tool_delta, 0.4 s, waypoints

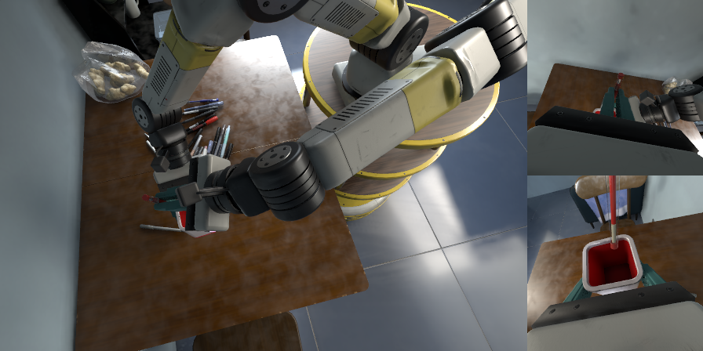R -175 628 162, 22 71 -67, -95 0 -31, 81. L -192 450 143, -81 57 9, 0 -15 99, 7. Camera 1518, -3 92 39, 100 3 0

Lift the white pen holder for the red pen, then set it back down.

R500500500500500500489 L438502531500500500493
